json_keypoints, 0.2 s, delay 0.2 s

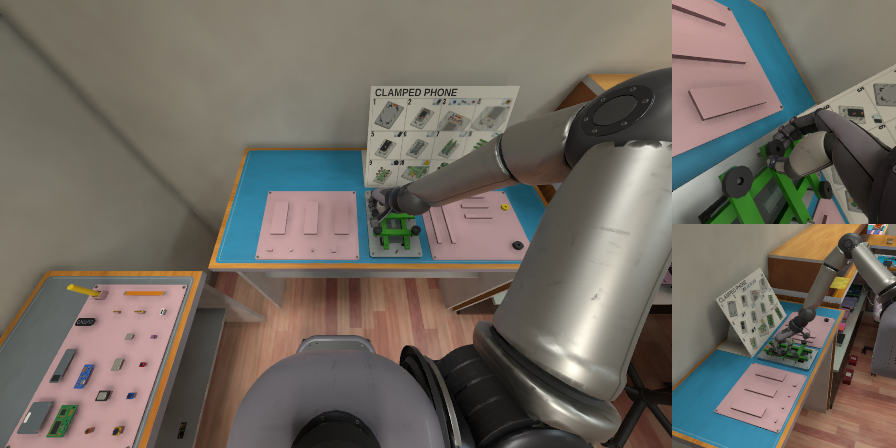R 488 -119 56, -1 1 -100, 94 33 -1, 18, tips 10 23 104, 20 53 105, 5 53 105, -9 36 47. Base. Head 0 59. Camera 119 -4 602, 51 0 -86, 0 -100 0
{"arm": {"points": [489.1, -120.9, 176.0, 470.2, -125.6, 56.1, 505.7, -113.1, 55.9], "thumb": [10.4, 22.8, 104.0], "index": [19.9, 53.3, 105.0], "middle": [4.5, 52.6, 105.0], "ring": [-8.8, 35.8, 47.0]}, "base": [0.0, 0.0, 0.000], "head": [0.002, 1.029]}

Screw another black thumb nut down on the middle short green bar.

{"arm": {"points": [487.2, -119.9, 175.5, 476.6, -115.6, 55.5, 498.2, -125.0, 55.5], "thumb": [11.2, 24.3, 104.1], "index": [20.2, 52.9, 105.3], "middle": [4.6, 51.6, 105.0], "ring": [-8.8, 35.8, 46.9]}, "base": [0.0, 0.1, 0.000]}
